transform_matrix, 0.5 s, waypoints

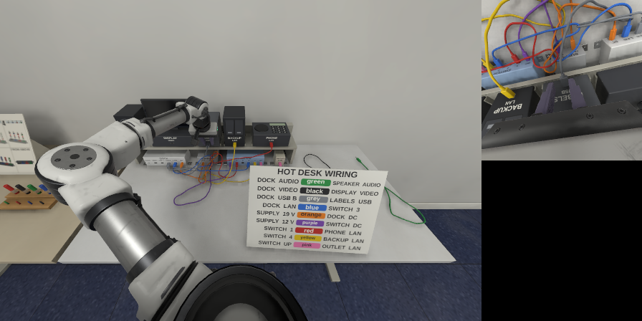R 866 153 169, 37 0 -93, 0 100 0, 27. Base. Head 0 43. Camera 253 0 622, 73 0 -68, 0 -100 0
matrix: -0.927 -0.002 0.374 0.866 0.000 1.000 0.005 0.153 -0.374 0.004 -0.927 0.169; gripper: 0.027
base: 0.000 0.000 0.000
head: -0.001 0.751

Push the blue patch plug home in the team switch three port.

matrix: -0.951 -0.003 0.309 0.846 -0.001 1.000 0.006 0.070 -0.309 0.005 -0.951 0.192; gripper: 0.024
